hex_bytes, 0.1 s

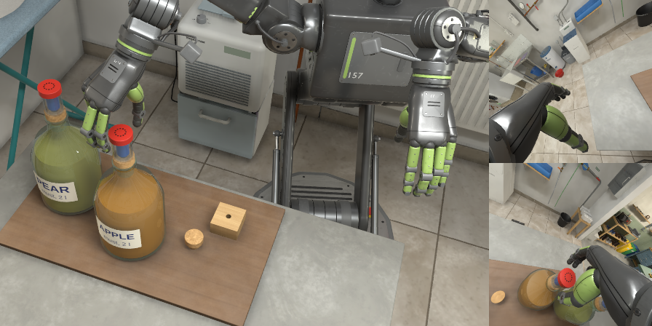R -163 711 690, 0 100 0, -66 0 -75, 61, tips 15 9 124, 24 84 125, 6 85 126, -10 40 64, -22 39 59. L 321 707 648, 0 100 0, 1 0 100, 96, tips 15 12 123, 21 -106 124, 4 -106 125, -13 -107 122, -28 -104 102. Camera 1033, 5 75 66, 100 -7 0

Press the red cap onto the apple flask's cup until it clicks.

7FE7FE7A48008008005D5800800800800800800800800800800800800800800800800800800800800800000800800800800800800800800800800800800800800800
